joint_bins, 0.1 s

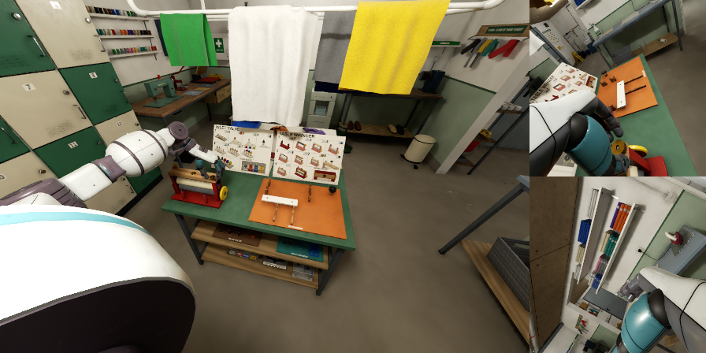R joints -29 20 49 136 53 -12 87, 397 -562 411, 91 39 15, 39 -92 3, 119, tips 21 -14 152, 30 130 154, 6 130 155. L joints 3 70 16 84 103 -74 -64, 521 685 197, 0 0 -100, -67 74 0, 32, tips 22 -33 153, 30 -84 155, 6 -85 154. Torso joints 541. Base. Head 37 39. Camera 133 52 751, 62 47 -63, 61 -79 0

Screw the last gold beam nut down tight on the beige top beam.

128 128 128 128 128 128 128 255 128 128 128 128 128 128 128 128 128 126 128 130 129 126 130 133 69 128 128 128 128 128 128 128 128 128 128 128 128 128 128 128
